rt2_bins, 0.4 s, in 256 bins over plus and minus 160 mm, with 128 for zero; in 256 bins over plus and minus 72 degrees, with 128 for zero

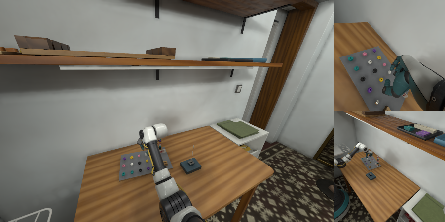R 650 -205 106, -1 3 -100, 96 27 0, 18, tips 17 24 106, 17 70 108, 6 44 74, -10 40 66, -21 39 59. Base. Camera 106 -47 628, 80 -44 -40, -47 -88 3

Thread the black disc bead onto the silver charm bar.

0 143 153 87 125 128 131 208 128 128 128 128 128 128 128 128 128 128 128 128 128 128 128 128 128 128
